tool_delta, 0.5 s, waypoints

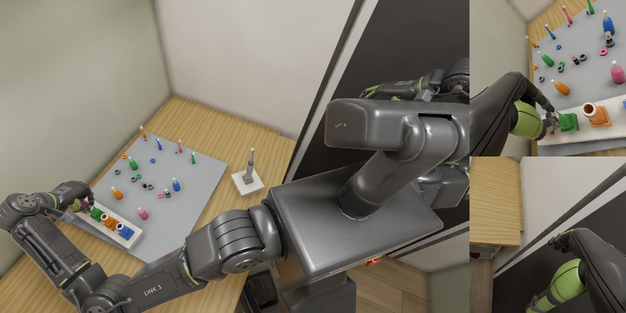R 459 497 536, 0 100 1, -57 0 82, 96, tips 15 -12 123, 21 106 124, 4 106 125, -13 107 122, -28 104 102. L -426 714 312, 0 100 2, -21 2 -98, 1, tips 15 -34 124, 16 -55 126, 6 -45 63, -10 -43 56, -22 -42 50. Base. Camera 848, 4 81 58, 100 -5 0

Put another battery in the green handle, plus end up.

R500500500 L500500499500500500504t500503500i499496500m500500500r500500500l501501501 B500500500
